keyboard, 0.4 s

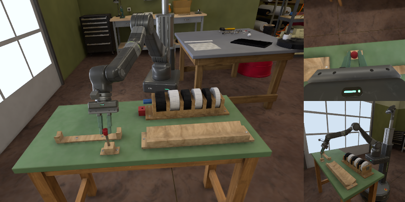R -210 468 565, 2 87 -49, -100 0 -4, 21. Base. Camera 580, -3 51 86, 100 5 0

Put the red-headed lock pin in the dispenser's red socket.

> r21 s1 x21
